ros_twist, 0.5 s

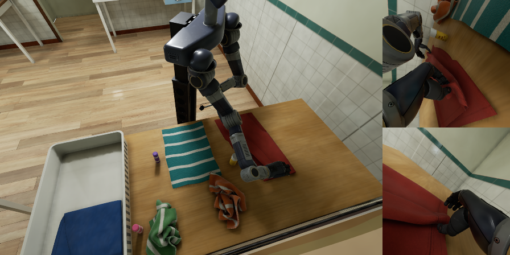R 592 -310 841, 41 34 -85, 65 55 53, 53, tips 15 13 124, 21 81 125, 4 80 125, -13 81 121, -28 83 109. L 248 -129 852, 35 30 -89, -64 76 0, 0, tips 13 -39 124, 17 -54 126, 4 -54 126, -12 -47 122, -27 -49 109. Base. Camera 328 -838 1733, -26 54 -80, 91 42 -1

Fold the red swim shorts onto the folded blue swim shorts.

right_twist: {linear: {x: -0.007, y: -0.005, z: -0.002}, angular: {x: -0.29, y: 0.34, z: 0.00}}
right_gripper: {position: 0.053}
right_thumb: {thumb_x: 0.000, thumb_y: 0.000, thumb_z: 0.000}
right_index: {index_x: 0.000, index_y: 0.000, index_z: 0.000}
right_middle: {middle_x: 0.000, middle_y: 0.000, middle_z: 0.000}
right_ring: {ring_x: 0.000, ring_y: 0.000, ring_z: 0.000}
right_little: {little_x: 0.000, little_y: 0.000, little_z: 0.000}
left_twist: {linear: {x: 0.000, y: 0.000, z: 0.000}, angular: {x: 0.00, y: 0.00, z: 0.00}}
left_gripper: {position: 0.000}
left_thumb: {thumb_x: 0.000, thumb_y: 0.000, thumb_z: 0.000}
left_index: {index_x: 0.000, index_y: 0.000, index_z: 0.000}
left_middle: {middle_x: 0.000, middle_y: 0.000, middle_z: 0.000}
left_ring: {ring_x: 0.000, ring_y: 0.000, ring_z: 0.000}
left_little: {little_x: 0.000, little_y: 0.000, little_z: 0.000}
cmd_vel: {linear: {x: 0.000, y: 0.000}, angular: {z: 0.000}}
